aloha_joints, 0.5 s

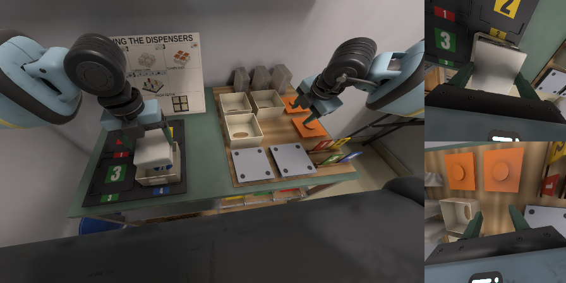R joints 119 67 -91 115 -106 87 126, 502 -367 956, 27 -15 -95, -94 -24 -23, 58. L joints 119 37 -84 117 97 -94 85, 422 123 984, -3 -4 -100, 9 -100 4, 88. Torso joints 409. Base. Head -8 55. Camera 184 -10 1304, 57 -8 -82, -14 -99 0
[2.079, 0.643, -1.466, 2.036, 1.698, -1.637, 1.491, 0.80, 2.082, 1.167, -1.590, 2.015, -1.848, 1.523, 2.197, 0.53, 0.409, 0.000, 0.000, 0.000, -0.138, 0.958]

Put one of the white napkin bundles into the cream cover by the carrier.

[2.067, 0.653, -1.488, 2.095, 1.642, -1.641, 1.448, 0.71, 2.034, 1.139, -1.602, 1.683, -1.758, 1.651, 2.109, 0.53, 0.409, 0.000, 0.000, 0.000, -0.137, 0.958]
